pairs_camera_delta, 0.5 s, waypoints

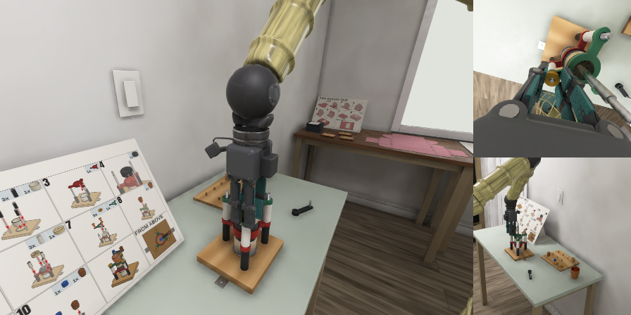R 22 110 434, -2 94 35, 52 -29 80, 24. Base. Camera 423, 3 -94 -35

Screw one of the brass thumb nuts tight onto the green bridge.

position x=+0 y=+0 z=+0 rotation rx=+0.1 ry=-6.3 rz=-2.4 grip=+11 | base forward=+0 left=+0 turn_left=+0.0
